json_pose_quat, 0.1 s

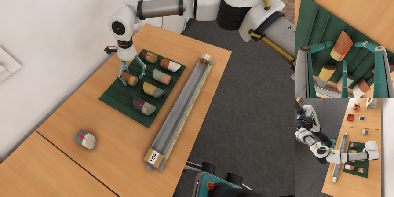R 712 -339 27, 0 0 -100, -14 -99 0, 83, tips 0 -54 199, 39 22 199, -39 22 199. Base. Camera 445 49 584, 21 -46 -86, -92 -39 -1
{"arm": {"position": [0.712, -0.339, 0.027], "rotation": [0.002, -0.998, 0.070, 0.001], "gripper": 0.083, "thumb": [0.000, -0.054, 0.199], "index": [0.039, 0.022, 0.199], "middle": [-0.039, 0.022, 0.199]}, "base": [0.000, 0.000, 0.000]}

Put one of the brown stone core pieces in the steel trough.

{"arm": {"position": [0.711, -0.341, 0.023], "rotation": [0.138, -0.988, 0.070, -0.010]}}
